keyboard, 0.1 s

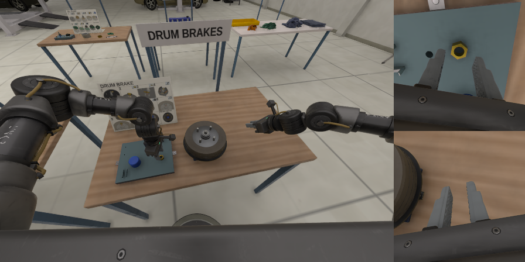R 278 508 456, -37 72 59, 85 0 53, 22. L -191 596 330, 0 100 0, -12 0 -99, 40. Base. Head -1 51. Camera 644, 0 78 63, 100 0 0

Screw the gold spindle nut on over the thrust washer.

L> a1 f10 w1 q1 x1
